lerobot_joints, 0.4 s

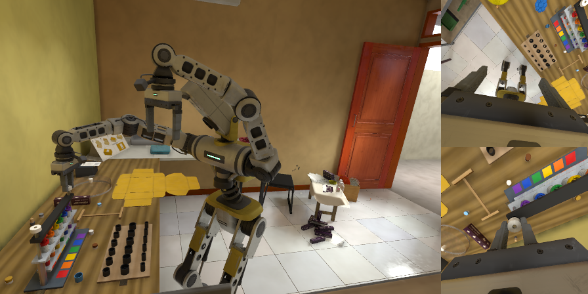R joints -65 136 51 56 116 -83 -125, 548 -414 215, 0 0 -100, 78 63 0, 27. L joints 150 -1 -137 44 -21 112 -149, 440 78 531, 0 0 -100, 0 -100 0, 110. Torso joints 381. Base. Camera 874 654 693, -75 -61 -27, -64 76 7
{"right_j1.pos": -65.4, "right_j2.pos": 135.8, "right_j3.pos": 51.5, "right_j4.pos": 56.1, "right_j5.pos": 116.1, "right_j6.pos": -83.2, "right_j7.pos": -124.7, "right_grip.pos": 24, "left_j1.pos": 150.0, "left_j2.pos": -0.6, "left_j3.pos": -137.2, "left_j4.pos": 43.6, "left_j5.pos": -21.0, "left_j6.pos": 111.5, "left_j7.pos": -149.1, "left_grip.pos": 100, "t1.pos": 380.7, "forward.pos": 0.0, "left.pos": 0.0, "turn_left.pos": 0.0}

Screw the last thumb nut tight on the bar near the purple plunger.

{"right_j1.pos": -63.1, "right_j2.pos": 136.8, "right_j3.pos": 46.4, "right_j4.pos": 56.8, "right_j5.pos": 119.5, "right_j6.pos": -81.4, "right_j7.pos": -74.2, "right_grip.pos": 19, "left_j1.pos": 150.1, "left_j2.pos": -0.6, "left_j3.pos": -137.2, "left_j4.pos": 43.8, "left_j5.pos": -21.0, "left_j6.pos": 111.5, "left_j7.pos": -149.0, "left_grip.pos": 100, "t1.pos": 380.7, "forward.pos": -0.2, "left.pos": -0.1, "turn_left.pos": 0.0}
